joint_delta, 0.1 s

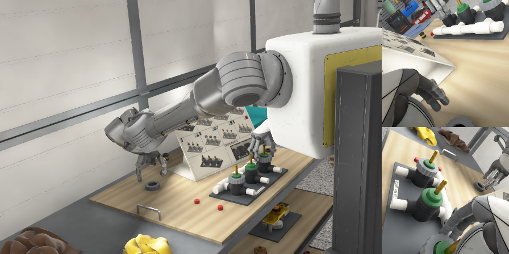R joints 63 64 -93 108 98 -26 -37, 555 -213 87, 0 0 -100, 16 99 0, 52, tips 13 16 134, 26 85 135, 7 85 135, -11 46 60. L joints 54 28 -40 46 90 -76 -80, 726 209 64, 0 0 -100, 4 100 0, 77, tips 11 -4 134, 26 -97 136, 6 -97 135, -11 -43 71. Torso joints 838. Base. Camera -700 833 741, 83 -47 -30, -52 -85 -7

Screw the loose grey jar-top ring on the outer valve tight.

R502501495502485506516485t501520497i498488498m499489498r500500500 Lt500499500i500500500m500500500r500500500 B500500500
